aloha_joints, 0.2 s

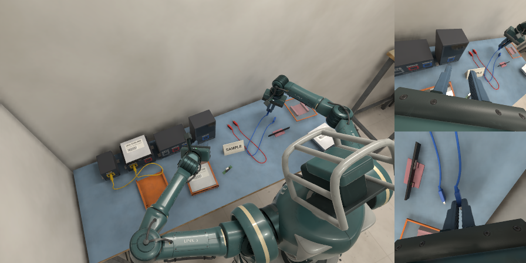R joints 78 31 -79 56 -101 86 -104, 612 -258 69, 4 3 -100, 78 62 5, 8. L joints -38 108 37 129 -99 27 33, 469 207 240, 63 -50 -59, -54 -83 14, 36. Torso joints 416. Base. Camera -62 410 1196, 52 -19 -83, -39 -92 -4
[-0.662, 1.881, 0.641, 2.249, -1.734, 0.473, 0.569, 0.32, 1.366, 0.533, -1.377, 0.971, -1.754, 1.493, -1.818, 0.07, 0.416, 0.000, 0.000, 0.000]

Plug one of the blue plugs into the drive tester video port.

[-0.690, 2.009, 0.716, 2.209, -1.455, 0.425, 0.512, 0.32, 1.411, 0.623, -1.323, 1.140, -1.718, 1.501, -1.759, 0.00, 0.416, 0.000, 0.000, 0.000]
